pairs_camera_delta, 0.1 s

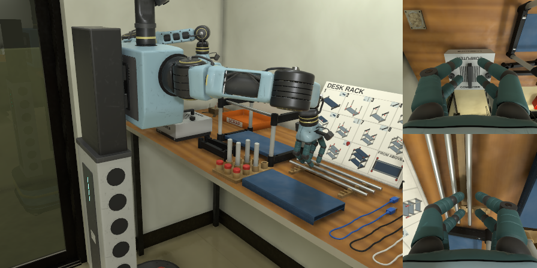R 363 85 1220, 16 90 41, -82 35 -44, 18, tips 19 -17 131, 19 17 131, -19 17 131, -19 -17 131. L 4 -228 1652, 0 95 31, 55 26 -79, 25, tips 19 21 131, 19 -21 131, -19 -21 131, -19 21 131. Base. Camera 1297, 1 -95 -31

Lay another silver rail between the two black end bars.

R: position x=+5 y=+21 z=+10 rotation rx=+0.0 ry=+0.0 rz=+0.0 grip=-1 index index_x=+0 index_y=+0 index_z=+0 middle middle_x=+0 middle_y=+0 middle_z=+0 ring ring_x=+0 ring_y=+0 ring_z=+0 | L: position x=+0 y=+0 z=+0 grip=+1 thumb thumb_x=+0 thumb_y=-1 thumb_z=+0 index index_x=+0 index_y=+1 index_z=+0 middle middle_x=+0 middle_y=+0 middle_z=+0 ring ring_x=+0 ring_y=-1 ring_z=+0 | base forward=+0 left=+0 turn_left=+0.0
